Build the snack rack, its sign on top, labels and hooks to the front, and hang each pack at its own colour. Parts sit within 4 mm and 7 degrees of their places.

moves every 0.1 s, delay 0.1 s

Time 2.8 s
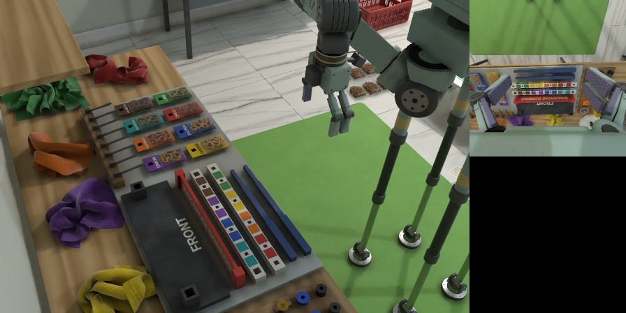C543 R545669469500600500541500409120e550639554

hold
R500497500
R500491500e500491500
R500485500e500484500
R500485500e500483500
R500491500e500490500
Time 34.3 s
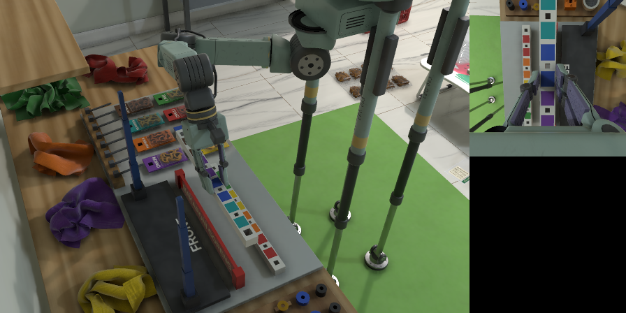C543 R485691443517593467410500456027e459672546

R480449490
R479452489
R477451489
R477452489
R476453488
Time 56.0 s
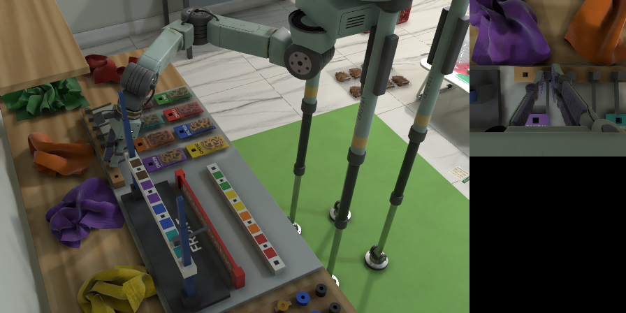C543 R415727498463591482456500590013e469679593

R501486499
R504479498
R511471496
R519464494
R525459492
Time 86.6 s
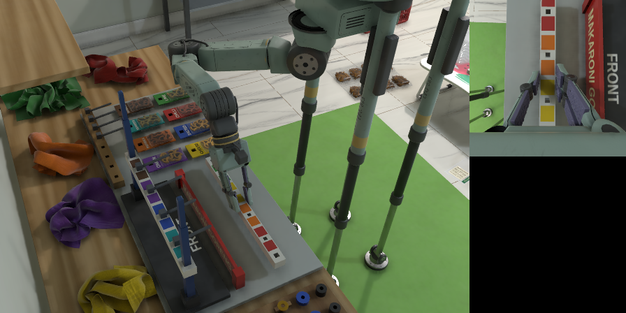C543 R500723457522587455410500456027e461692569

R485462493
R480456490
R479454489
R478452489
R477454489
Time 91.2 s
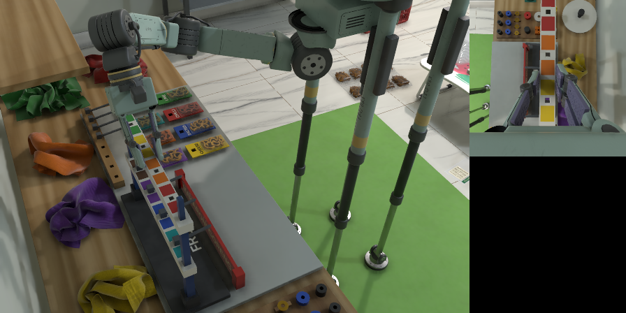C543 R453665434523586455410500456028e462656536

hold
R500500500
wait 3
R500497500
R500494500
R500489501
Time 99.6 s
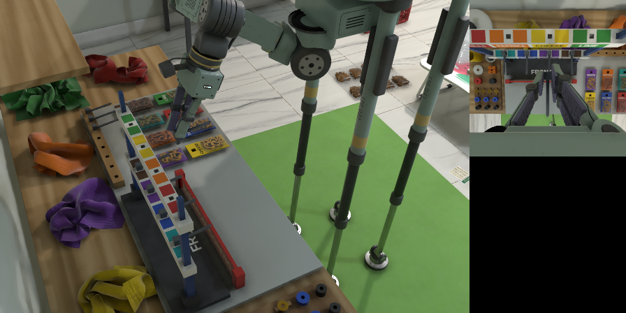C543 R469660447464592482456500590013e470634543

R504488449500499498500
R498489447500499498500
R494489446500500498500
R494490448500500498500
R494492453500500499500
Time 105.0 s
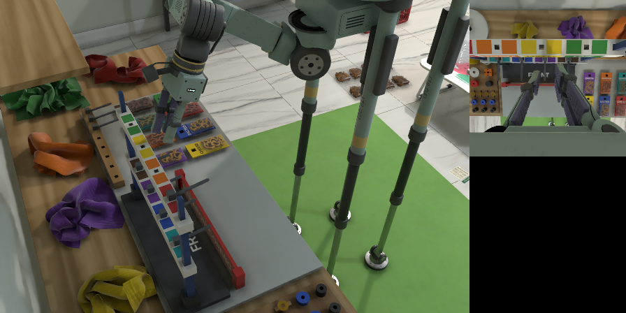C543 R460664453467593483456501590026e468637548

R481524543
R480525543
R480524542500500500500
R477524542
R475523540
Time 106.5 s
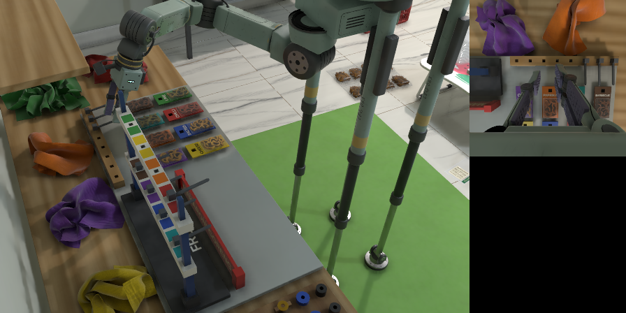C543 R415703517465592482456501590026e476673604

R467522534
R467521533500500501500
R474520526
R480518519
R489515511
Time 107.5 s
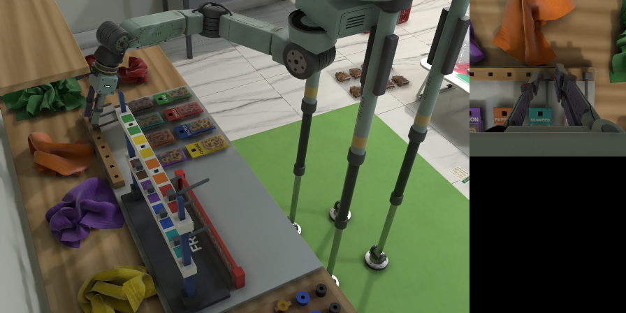C543 R395720537465592482456500590026e480683609

hold
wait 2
R501503500500500501500
R501507500
R501512500499500501500
R500514499
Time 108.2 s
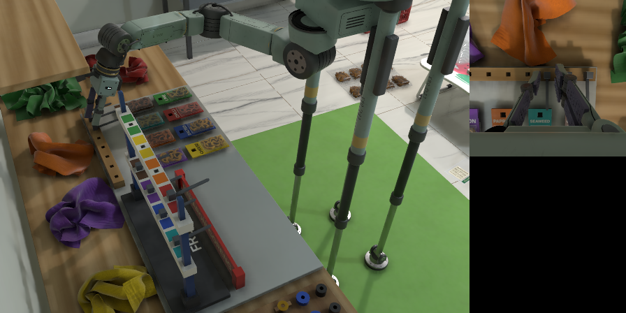C543 R395722537464592482456500590026e481684610

R500512500
R500508500500500500474
hold
R500500500
hold
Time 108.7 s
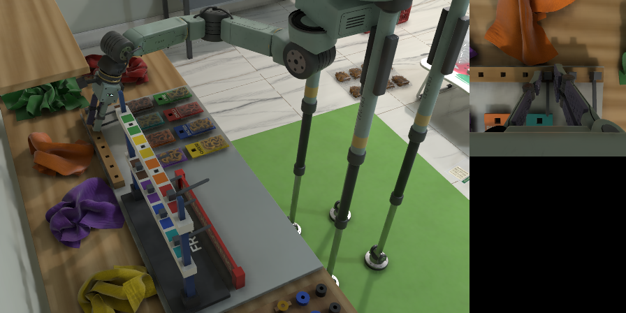C543 R395727537463591482456500590018e481687610

hold
hold
R500497500
R501493500
R502486499
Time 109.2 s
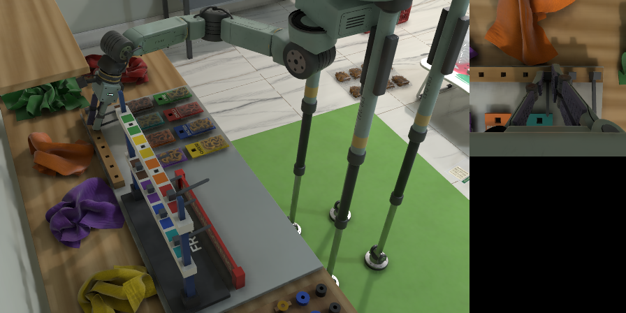C543 R395727537463591482456500590013e481687611

R504480497
R512474490
R521469484
R527466479501500499500e496484497
R530464476
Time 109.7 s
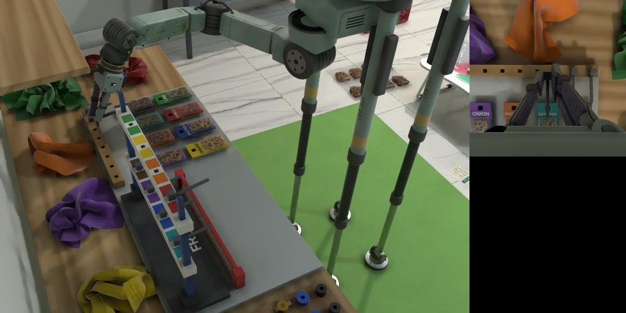C543 R401715533463591482456500590013e481681611

R533464475
R534463475500500499500
R533462474
R532463474500499498500
R532463473
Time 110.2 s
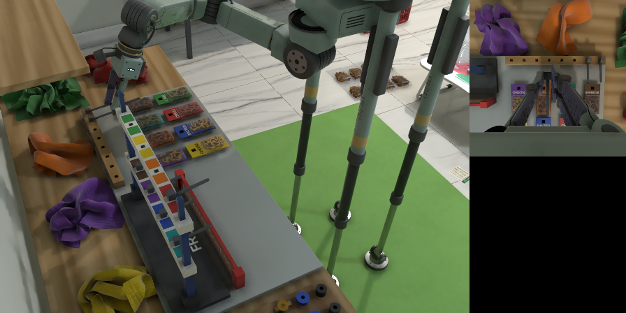C543 R418694520463591482457500590013e478669607

R532463472500500499500
R529466470
R527468466
R524469462500500499500
R521471460
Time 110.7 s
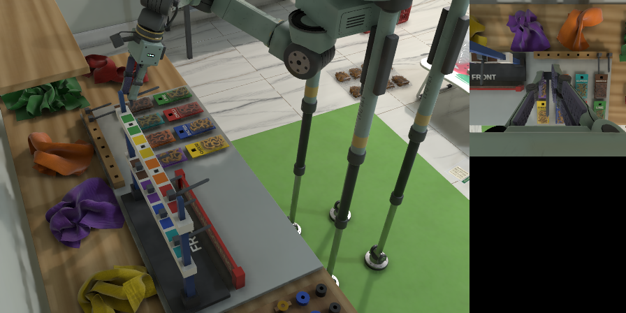C543 R435675504465592482456500590013e474654596

R518473457
R518474454e492477455
R517475453
R516476453
R515479453500500500500
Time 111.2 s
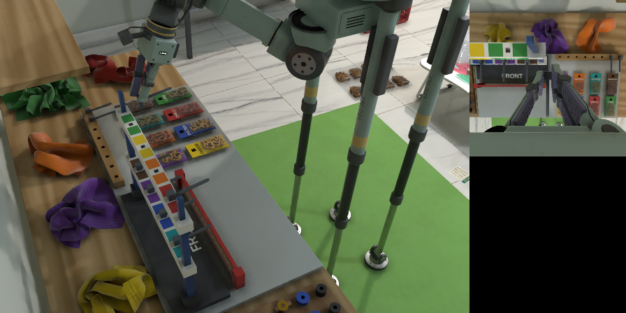C543 R445660479466592483456500590013e470639573

R515483450500499499500
R514488450
R513491449500500499500
R513495448e506497446
R512497446500500499500e505509442
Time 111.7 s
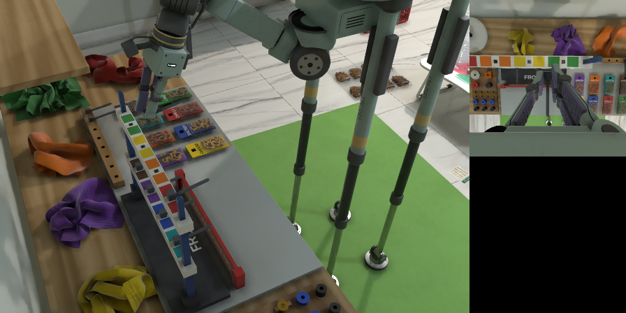C543 R453651453468593484456500590013e473630545

R511500448e509510444
R510502451500500499500
R507504465
R504507480
R500508492
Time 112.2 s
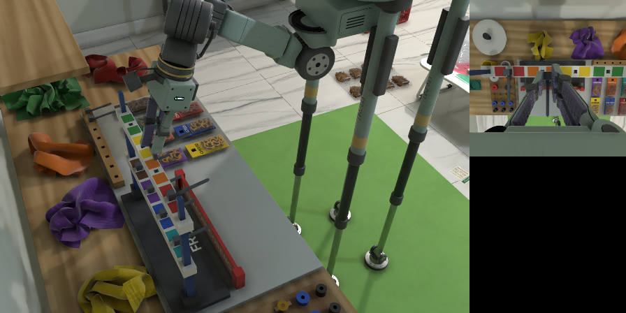C543 R459651426470594485456500590013e479633517

R499507498
R500504500
hold
hold
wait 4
R500502500
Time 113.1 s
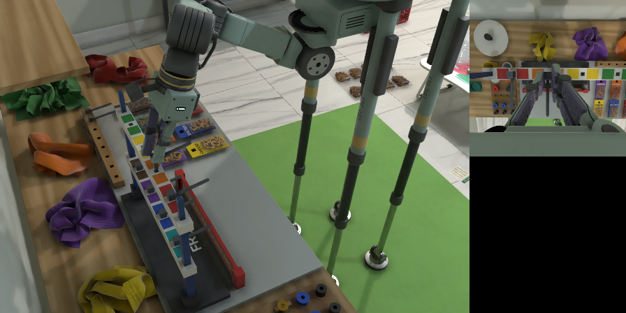C543 R459654424470594484456501590013e478634516

R500504500
R500505500
R500505500
R500504500
R500503500
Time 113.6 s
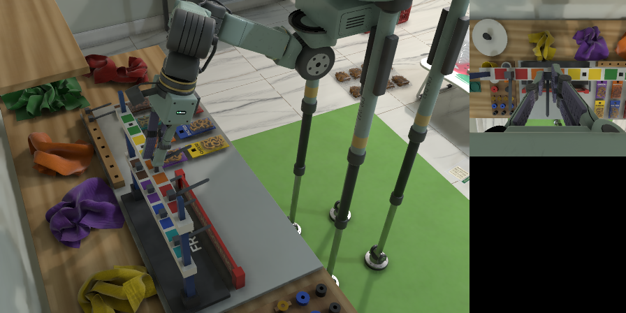C543 R459656424470594485456501590013e478635517

hold
hold
hold
R500502499
R500504499
R500507500
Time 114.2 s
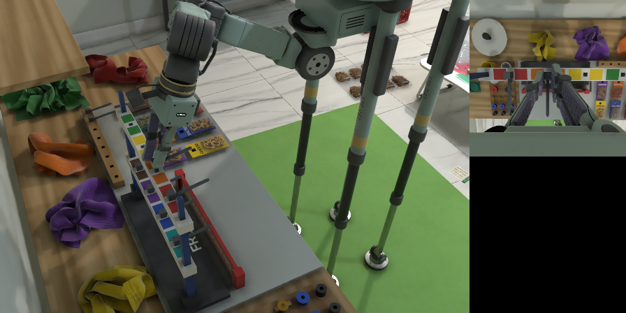C543 R459657424470594485456501590013e477635517

R500508501
R500507500
R500505500500500500513
hold
hold
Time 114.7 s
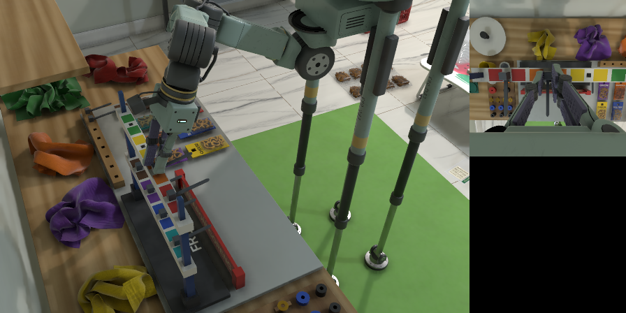C543 R459661424469594484456501590017e476637518

hold
hold
hold
R500497500
R500493501
R500488505
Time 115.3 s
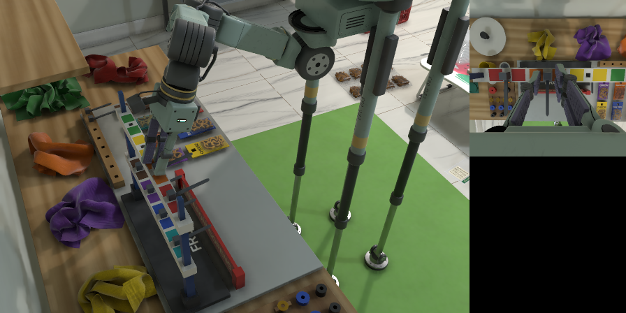C543 R459660424469594484456501590026e476636518

R500486512
R499489527500500501500
R497492542499500502500
R496496551499500502500
R496499552499500502500e487503550
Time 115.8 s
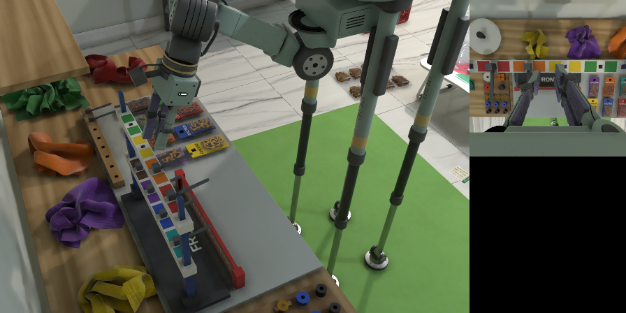C543 R459654439467593483456501590026e474633529

R494503550500500502500e489508549
R490507550
R486513548
R483517547
R481521543
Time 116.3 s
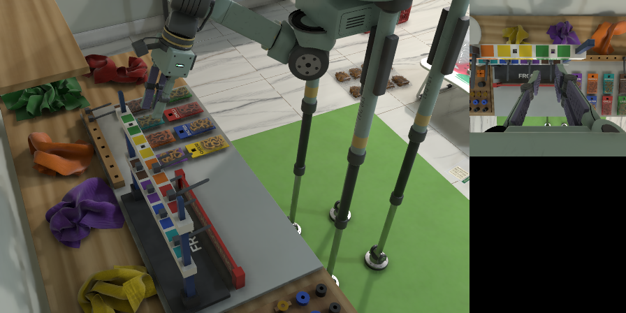C543 R454658466465592482456500590026e469637556

R478525543
R477526542e499527541
R477525541e503524540
R476526541e511513543
R476526541e514511541
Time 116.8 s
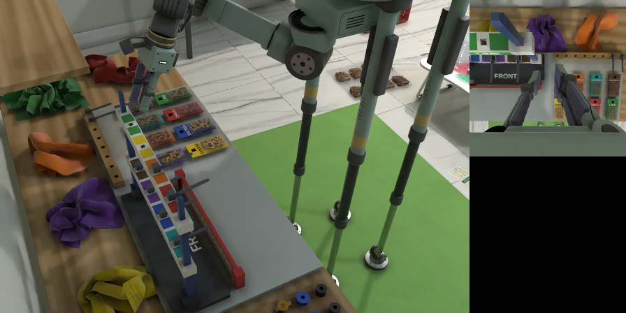C543 R441671489465592482456500590026e468650580

R474526540e512518536
R472527539
R471527537
R471526535
R468527534
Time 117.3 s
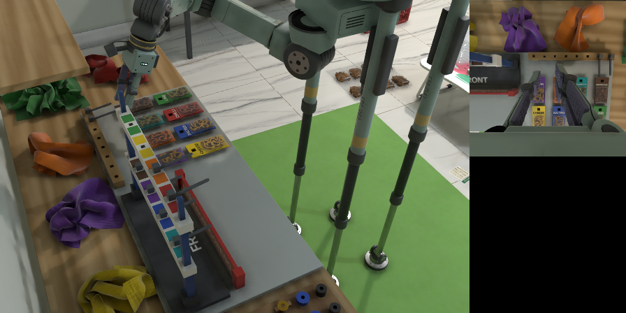C543 R427686510465592483456500590026e475660599

R467526533
R467526533
R467526533
R467526533500501501500
R468527533
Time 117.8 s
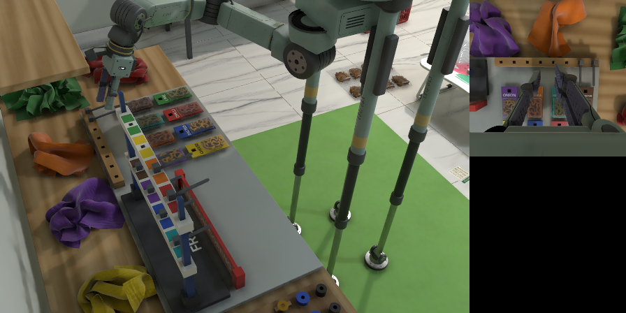C543 R408701529466592483456500590026e479671608

R468527533
R468526531500500501500
R474523526
R480521521
R489517511
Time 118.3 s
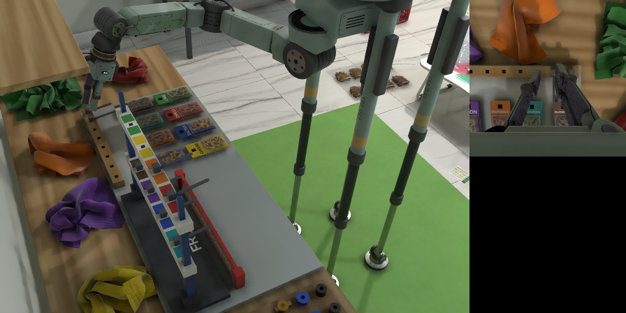C543 R392715545465592483456500590026e482680611

R495515505500500501500
R498509501
R500505500
hold
hold
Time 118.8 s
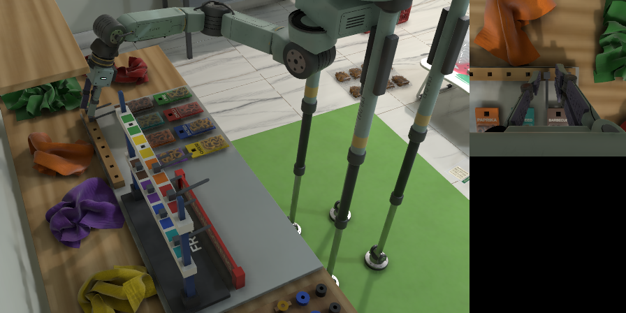C543 R390721547464592483456500590026e482683612

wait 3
R500503499
R501507499499500501500
R501512500e503512502
R500514501
R500512500
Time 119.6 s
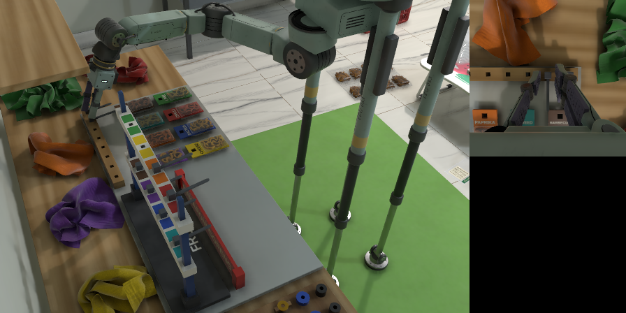C543 R390723547463591482456500590026e483686612

R500508500500500500474
hold
hold
R500499500
hold
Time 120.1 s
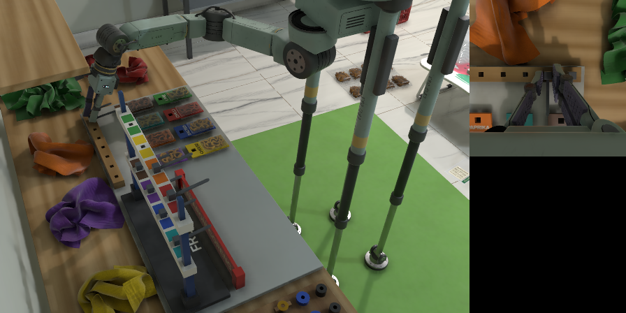C543 R390727547463591482456500590014e483688612

hold
hold
R500497500
R500493500
R501487499
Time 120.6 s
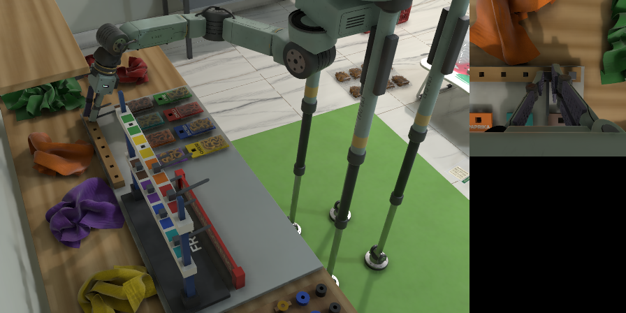C543 R390727547463591482456500590013e483688612

R503481497
R510472492
R518466487500500499500
R523461483
R526459480501500499500
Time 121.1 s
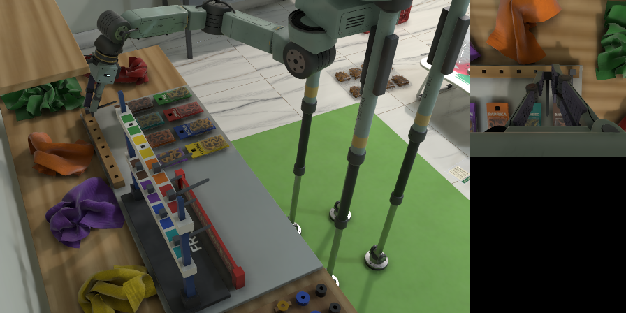C543 R395714544463591482456501590013e483681613

R528459478
R529459477500499499500
R529461475
R529465474500500499500
R531467472
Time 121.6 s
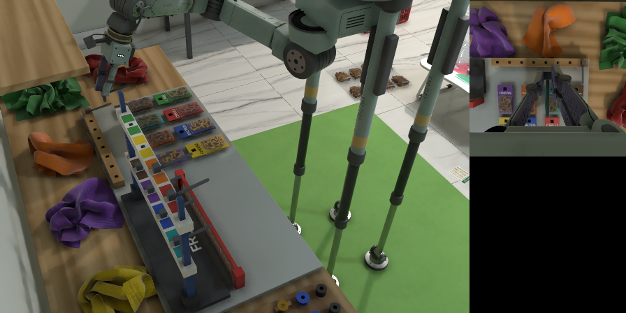C543 R410692532464592482456500590013e482668611

R532469470
R533471467e492481484
R533473466
R533474467
R533474466499500500500
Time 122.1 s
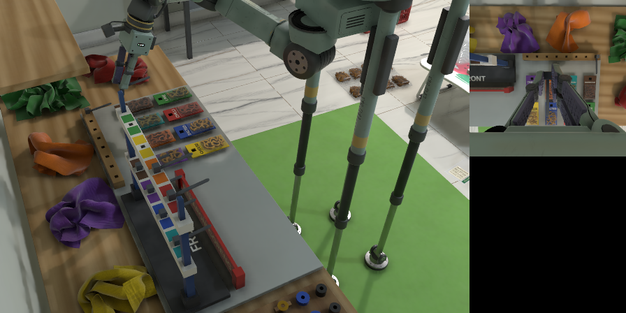C543 R428675515465592483456500590013e478656603

R534474465
R532475465
R528477463
R523480461
R518482456
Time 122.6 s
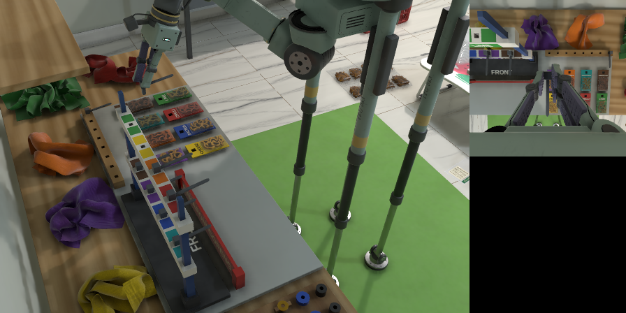C543 R445661495464592482456500590013e476641589

R512486453500500499500e493482455
R506490450501500499500e493486451
R502492448500499499500e491496446
R500493447500499499500e491503443
R498494447500500498500e497500443
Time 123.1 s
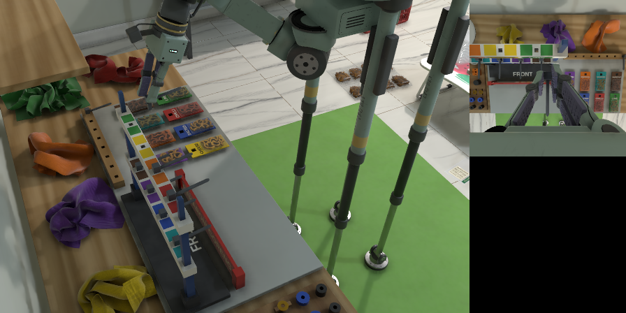C543 R451654469466593483456500590013e472633562

R498495448501500498500e504496447
R499497454e506497454
R499501469
R499506483499500500500
R498507495
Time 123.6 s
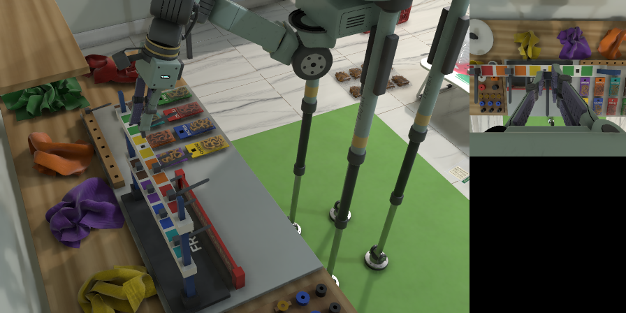C543 R451652444469594485456500590013e473632535

R499505499
R499503500
hold
hold
hold
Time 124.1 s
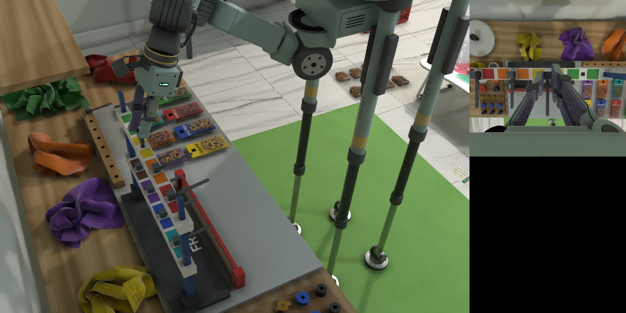C543 R450654442470594484456501590013e472633535

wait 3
R501502500
R501504500
R500505500
R499505500
R500504500
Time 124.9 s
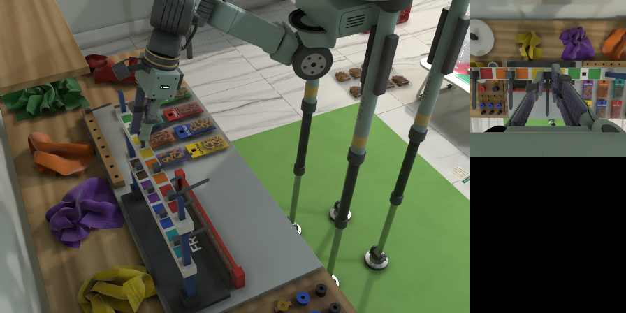C543 R451656442470594484456501590013e472633535

R500502500
R500501500
hold
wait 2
R500502500
R500504500
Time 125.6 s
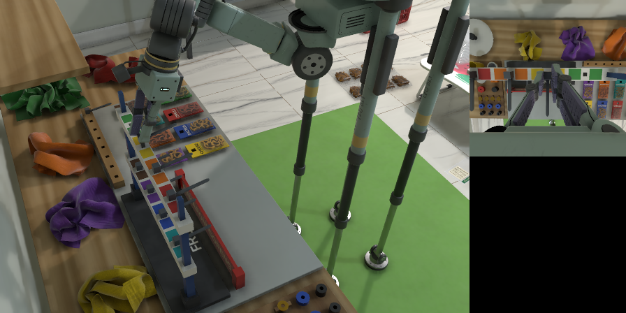C543 R451657442470594484456501590013e472634535

R500507500
R500509500
R500507500
R500504500500500500513
R500502500
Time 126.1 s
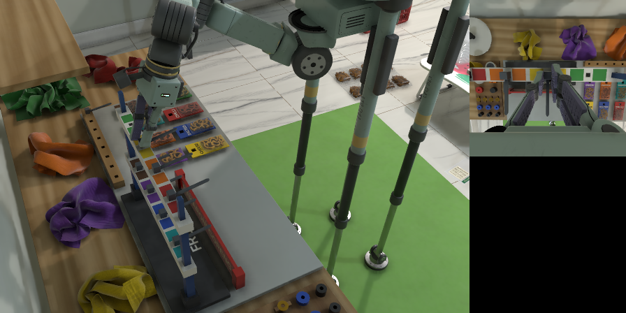C543 R451660442470594484456501590013e471635536

hold
hold
hold
hold
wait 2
R500496500
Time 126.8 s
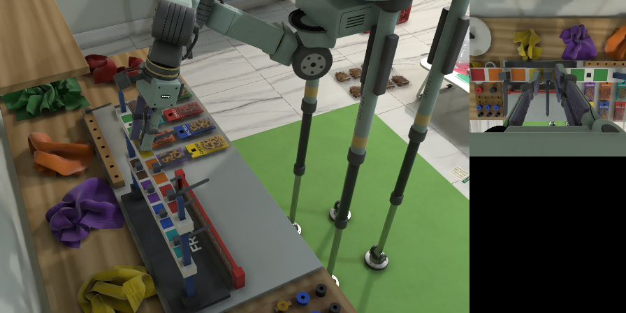C543 R451661442469594484456501590026e470636536

R500492501
R501488506
R501486513
R502488528
R502493541500500501500
